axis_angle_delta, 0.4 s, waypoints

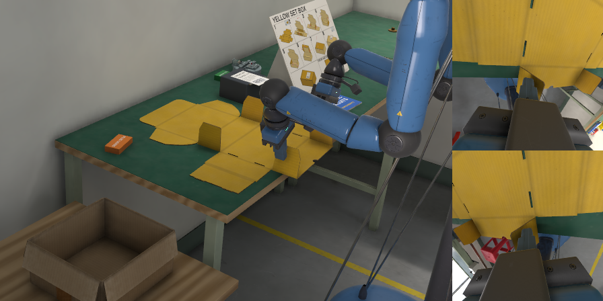R 379 -109 56, 0 39 -92, 0 -92 -39, 0. L 379 140 56, 0 -39 -92, 0 -92 39, 0. Base. Camera -257 1597 870, 43 -78 -46, -85 -52 8

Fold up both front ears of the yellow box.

right position: 0.0 3.3 -3.7; rotation: -1.00 -0.01 0.00 12.9
left position: 0.0 -3.2 -3.8; rotation: 1.00 0.02 0.00 12.7
base: 0.0 0.0 0.0
